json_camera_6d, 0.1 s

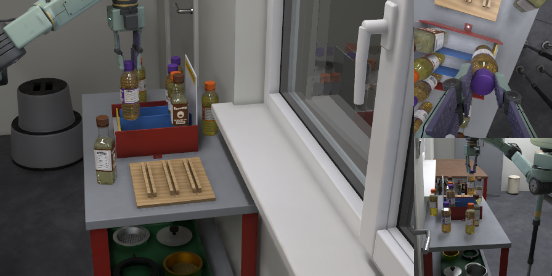R -205 -198 1698, 0 90 44, -90 19 -39, 27. Base. Camera 816, 0 -90 -43
{"arm": {"position": [-0.205, -0.198, 1.698], "rotation": [0.429, 0.394, -0.813, -0.903, 0.186, -0.386], "gripper": 0.027}, "base": [0.000, 0.000, 0.000]}

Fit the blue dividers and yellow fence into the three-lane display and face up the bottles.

{"arm": {"position": [-0.207, -0.181, 1.706], "rotation": [0.425, 0.394, -0.815, -0.905, 0.185, -0.383], "gripper": 0.018}, "base": [0.000, 0.000, 0.000]}
